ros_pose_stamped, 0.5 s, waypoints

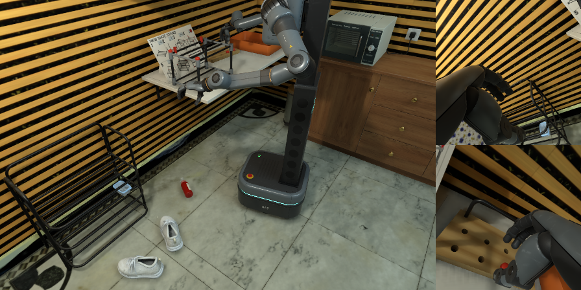R 563 -514 944, 10 -4 -99, 82 -57 10, 46, tips 17 15 123, 26 78 124, 6 78 125, -15 78 121. L 398 418 955, 40 -1 -92, -92 1 -40, 60, tips 17 -9 124, 27 -85 125, 6 -85 125, -16 -85 121. Base. Camera -220 1557 1642, 31 -74 -60, -93 -37 -2
right_pose: {position: {x: 0.5634, y: -0.5141, z: 0.9444}, orientation: {x: 0.884, y: 0.465, z: 0.034, w: 0.040}}
right_gripper: {position: 0.0463}
right_thumb: {thumb_x: 0.0166, thumb_y: 0.0153, thumb_z: 0.1234}
right_index: {index_x: 0.0264, index_y: 0.0781, index_z: 0.1244}
right_middle: {middle_x: 0.0056, middle_y: 0.0781, middle_z: 0.1245}
right_ring: {ring_x: -0.0153, ring_y: 0.0777, ring_z: 0.1207}
left_pose: {position: {x: 0.3981, y: 0.4176, z: 0.9550}, orientation: {x: -0.689, y: 0.695, z: -0.149, w: 0.141}}
left_gripper: {position: 0.0596}
left_thumb: {thumb_x: 0.0170, thumb_y: -0.0086, thumb_z: 0.1239}
left_index: {index_x: 0.0270, index_y: -0.0847, index_z: 0.1251}
left_middle: {middle_x: 0.0056, middle_y: -0.0848, middle_z: 0.1249}
left_ring: {ring_x: -0.0160, ring_y: -0.0854, ring_z: 0.1212}
base: {forward: 0.0000, left: 0.0000, turn_left: 0.000}

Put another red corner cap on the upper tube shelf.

right_pose: {position: {x: 0.5673, y: -0.5852, z: 0.8834}, orientation: {x: 0.909, y: 0.416, z: -0.001, w: 0.000}}
right_gripper: {position: 0.0466}
right_thumb: {thumb_x: 0.0164, thumb_y: 0.0152, thumb_z: 0.1231}
right_index: {index_x: 0.0261, index_y: 0.0783, index_z: 0.1244}
right_middle: {middle_x: 0.0056, middle_y: 0.0782, middle_z: 0.1245}
right_ring: {ring_x: -0.0151, ring_y: 0.0779, ring_z: 0.1208}
left_pose: {position: {x: 0.3980, y: 0.4175, z: 0.9549}, orientation: {x: -0.684, y: 0.700, z: -0.149, w: 0.139}}
left_gripper: {position: 0.0600}
left_thumb: {thumb_x: 0.0171, thumb_y: -0.0084, thumb_z: 0.1239}
left_index: {index_x: 0.0271, index_y: -0.0849, index_z: 0.1251}
left_middle: {middle_x: 0.0056, middle_y: -0.0849, middle_z: 0.1250}
left_ring: {ring_x: -0.0161, ring_y: -0.0855, ring_z: 0.1212}
base: {forward: 0.0001, left: 0.0000, turn_left: 0.001}
